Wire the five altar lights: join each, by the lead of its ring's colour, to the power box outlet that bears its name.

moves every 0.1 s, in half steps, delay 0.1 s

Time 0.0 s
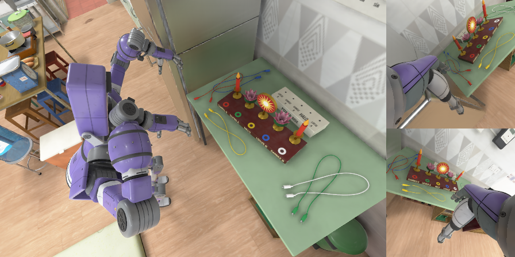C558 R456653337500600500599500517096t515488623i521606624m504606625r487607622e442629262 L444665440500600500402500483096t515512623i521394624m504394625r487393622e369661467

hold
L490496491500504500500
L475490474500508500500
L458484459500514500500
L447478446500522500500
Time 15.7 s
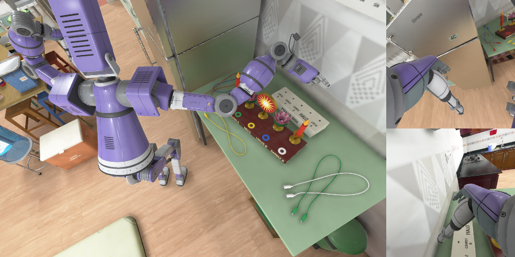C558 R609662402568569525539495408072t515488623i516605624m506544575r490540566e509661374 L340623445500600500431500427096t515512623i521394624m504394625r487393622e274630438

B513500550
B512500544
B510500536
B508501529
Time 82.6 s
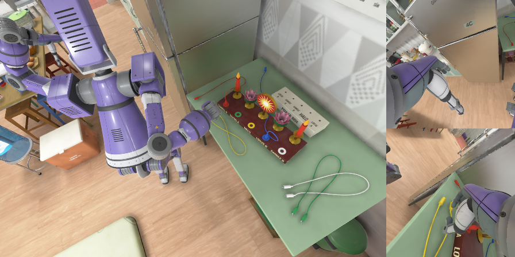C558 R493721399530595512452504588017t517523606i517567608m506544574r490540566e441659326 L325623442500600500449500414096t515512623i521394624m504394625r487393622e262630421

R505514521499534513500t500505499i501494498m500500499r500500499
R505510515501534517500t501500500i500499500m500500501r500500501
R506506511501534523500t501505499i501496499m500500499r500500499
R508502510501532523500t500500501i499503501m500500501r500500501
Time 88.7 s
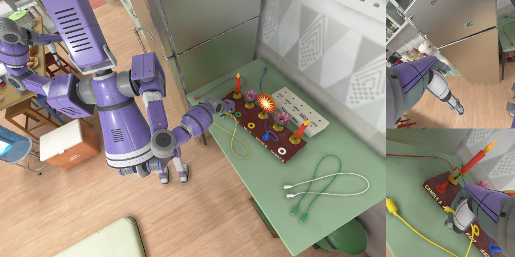C558 R516716393512599488563502577002t519534606i519558608m506545563r490543556e447654326 L325623442500600500449500414096t515512623i521394624m504394625r487393622e262630421

R551480476472510477500i501493496
R544482475471508479500i501494497
R540482474468506479500i501493496
R536480473467506480500
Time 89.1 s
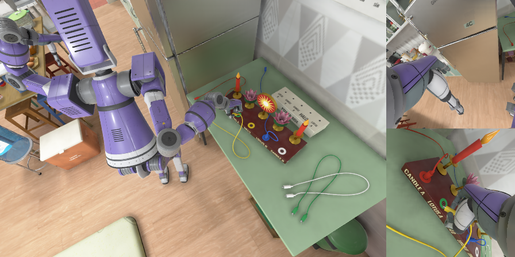C558 R526713388524592470569506573002t519534606i518558608m506545563r490543556e452656327 L325623442500600500449500414096t515512623i521394624m504394625r487393622e262630421

R533482473467506480500i501494497
R531484472467504480500t500505498
R530484473468502479500i501493496
R530484473469498477500i501494497
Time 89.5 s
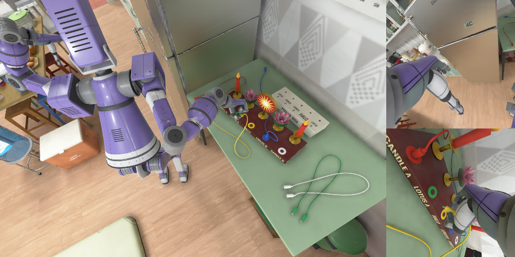C558 R534708381537576446573513567002t519534606i518558608m506545563r490543556e458655329 L325623442500600500449500414096t515512623i521394624m504394625r487393622e262630421

R529486477473496476500
R529488480476492473500
R525490485480486471500
R521494489487482469500
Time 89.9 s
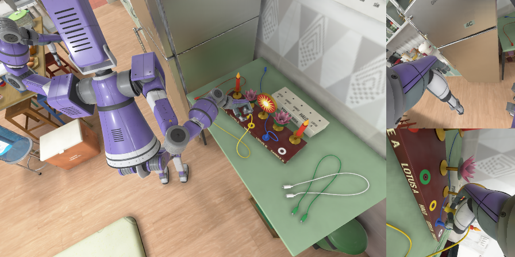C558 R541704376551556435572512568002t518534606i518558608m506545563r490543556e459656330 L325623442500600500449500414096t515512623i521394624m504394625r487393622e262630421

R517498494493478469500
R515504495494478471500i501493496
R514510497495480473500
R510522498496484480500i501494496
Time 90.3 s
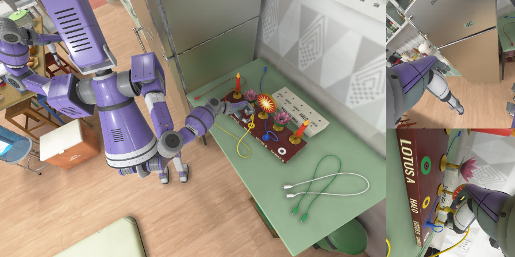C558 R545703375571540441563502577002t518534606i518558608m506545563r490543556e451662329 L325623442500600500449500414096t515512623i521394624m504394625r487393622e262630421

R507528498497490486500
R503520500498494493500
Ri501494497
hold
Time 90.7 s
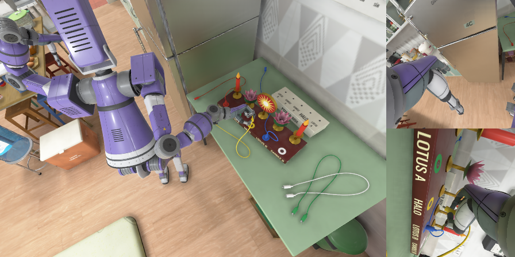C558 R547707375578532446558498582003t518534606i518558607m506545563r490543556e445670330 L325623442500600500449500414096t515512623i521394624m504394625r487393622e262630421

hold
R501504499495500512500
R503508500490500523500
R503510500486500528500t501506497i501493496
R501512499486500528500
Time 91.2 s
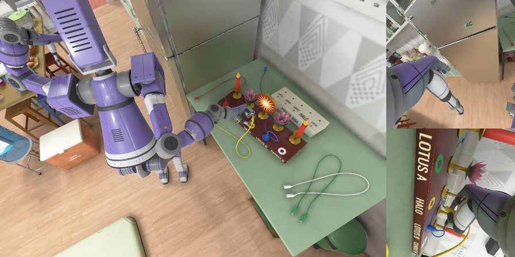C558 R547708374575536445558505582003t518534606i518558608m506545563r490543556e449665329 L325623442500600500449500414096t515512623i521394624m504394625r487393622e262630421

R499518499491500519500t501505498i501494497
R499522499
R500522500
R500518500
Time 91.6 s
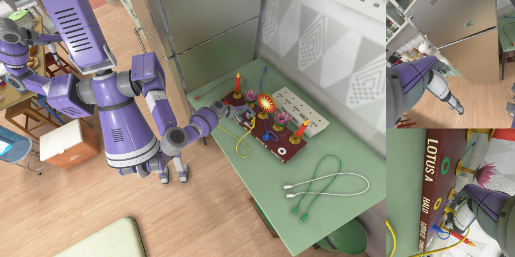C558 R547712374570542442556518581003t518534606i518558608m506545563r490543556e457658329 L325623442500600500449500414096t515512623i521394624m504394625r487393622e262630421

R500514500
R500510500
R500508500
R500506500
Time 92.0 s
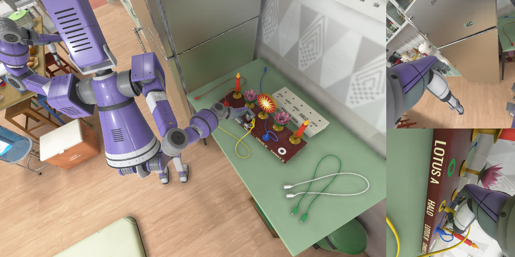C558 R547715374570542442556518581003t518534606i518558608m506545563r490543556e456661330 L325623442500600500449500414096t515512623i521394624m504394625r487393622e262630421

R500506500
R500506500
R500508500t502507497i502492496
Rt502508496i502491495
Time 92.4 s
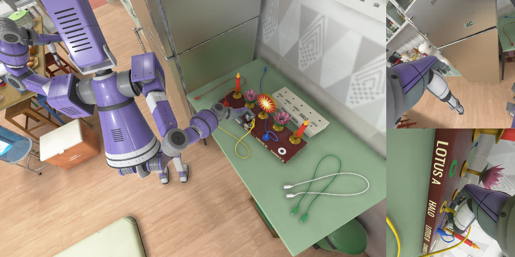C558 R547716374570542442556518581003t518534606i518558608m506545563r490543556e456662330 L325623442500600500449500414096t515512623i521394624m504394625r487393622e262630421

R499510499501500499500t502510495i502489494
R500510497t503511494i502488493
R500510497t503512494i502487493
Rt504513494i503486492
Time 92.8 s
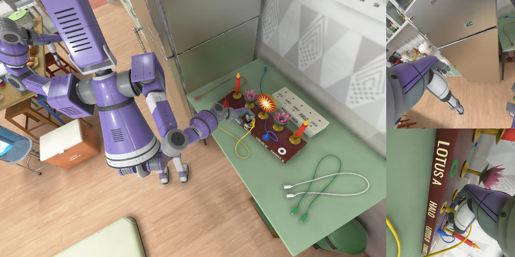C558 R547716374571541443556517581002t517535605i518558607m506545563r490543556e455663330 L325623442500600500449500414096t515512623i521394624m504394625r487393622e262630421

Rt503512495i501485491
Rt504511495i499484489
Ri502486491
hold
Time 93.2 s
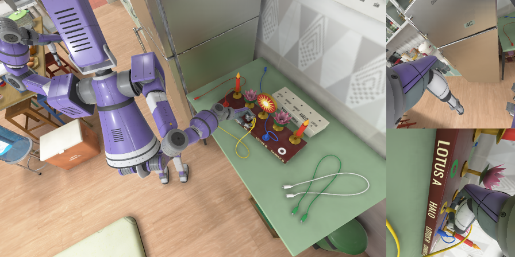C558 R547716374571542443556517581001t516535605i518558608m506545563r490543556e456663330 L325623442500600500449500414096t515512623i521394624m504394625r487393622e262631421

hold
R499508499
R499512499
R500514497501502501500
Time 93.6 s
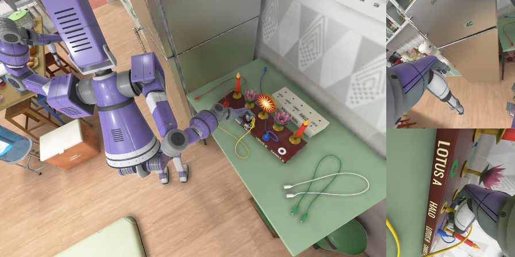C558 R547716375571541443556517581001t517535604i518558608m506545563r490543556e455663330 L325623442500600500449500414096t515512623i521394624m504394625r487393622e262630421

R500514497
R500512497501500499500
R497512497
R497512497
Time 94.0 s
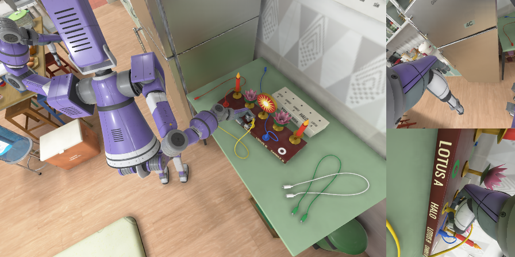C558 R547717374570542443556516581001t517535604i518558608m506545563r490543556e455664330 L325623442500600500449500414096t515512623i521394624m504394625r487393622e262630421

hold
hold
hold
R500512497
R500514497
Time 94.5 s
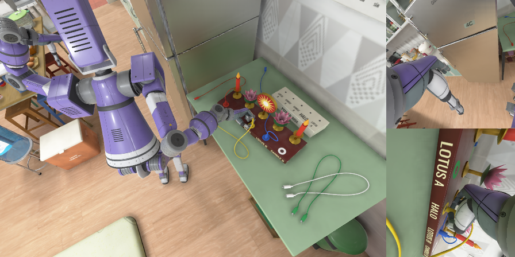C558 R547718374571542443556516581001t517535604i518558608m506545563r490543556e455665330 L325623442500600500449500414096t515512623i521394624m504394625r487393622e262630421

R499516499501500501500
R497516497
hold
Rt505511496i503486491
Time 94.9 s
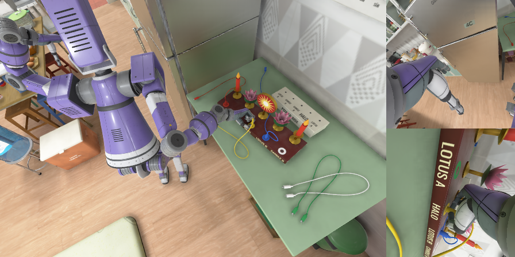C558 R547718374571542443556515581001t517535604i518558608m506545563r490543556e454665330 L324623442500600500449500414096t515512623i521394624m504394625r487393622e262630421

R500514497
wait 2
R500510497
R500506497
R500502497497500503500
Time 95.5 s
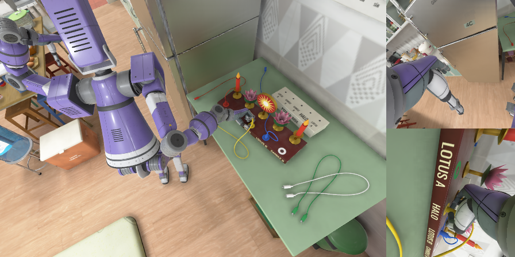C558 R547718375571542443556515581001t517535604i518558608m506545563r490543556e454665330 L324623442500600500449500414096t515512623i521394624m504394625r487393622e262630421

R500498497
R500498497
R500498497
hold
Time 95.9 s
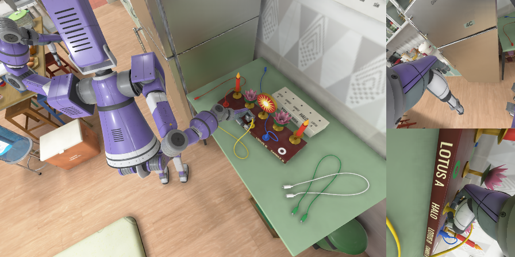C558 R547718374570543443556516581001t519535605i519558608m506545563r490543556e455664330 L325623442500600500449500414096t515512623i521394624m504394625r487393622e262630421

hold
Rt501506498i501492496
Rt499500500i500499500
Rt500499500i500501500
Rt500498500i500501500
R501498499t501497500i500501499
Rt500497500i500502499
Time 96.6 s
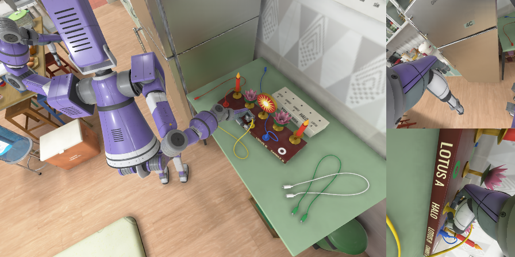C558 R547718374570542443556517581004t519534605i518560608m506545563r490543556e455664330 L325623442500600500449500414096t515512623i521394624m504394625r487393622e262630421

Rt499491500i499510499m500499504r500499504
Rt498487502i498517499m500499506r500497506
Rt497486504i497518502r500498508
Rt496485512i498517511m500500506
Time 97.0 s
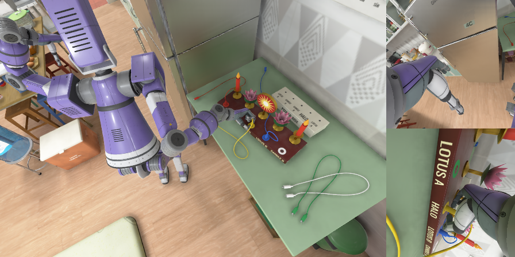C558 R547718374570542443556517581017t518525606i517569607m506544566r490541559e455664330 L325623442500600500449500414096t515512623i521394624m504394625r487393622e262630421

Rt497487513i499508512m500500506r500500504
Rt499490510
Rt500495504i500502504r500500502
Rt498499501m500500501
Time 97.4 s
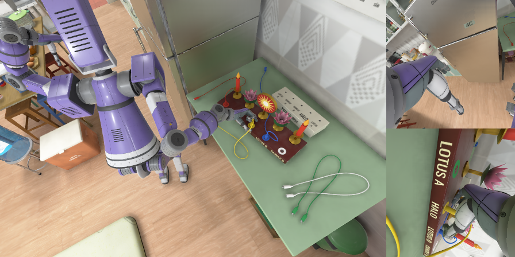C558 R547718374570542443556517581041t515508619i515585619m506544573r490540565e455664330 L325623442500600500449500414096t515512623i521394624m504394625r487393622e262630421

Rt500499500
Rt501500500r500500501
Rt501500500
hold
R499494501500502500500
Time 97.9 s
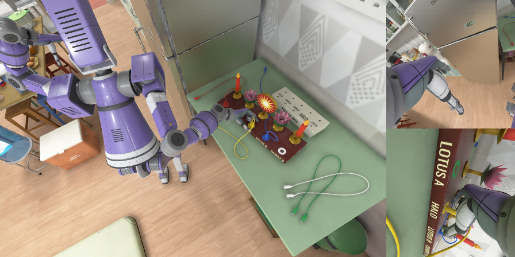C558 R547718374570542443556517581044t515506620i515587621m506544574r490540566e455664330 L325623442500600500449500414096t515512623i521394624m504394625r487393622e262630421

R497482503503504503500
R496472504510506509500
R493470505519510518500
R490470508525514523500
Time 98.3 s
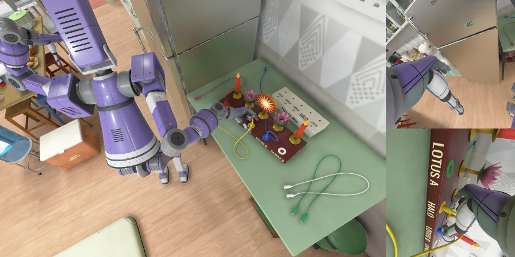C558 R546715375568546443558516580044t515507620i515587621m506544574r490540566e456661330 L325623442500600500449500414096t515512623i521394624m504394625r487393622e262630421

R490474508527516524500
R490476508527518524500
R492478506528518523500e501484499
R493478507529518524500e493512499
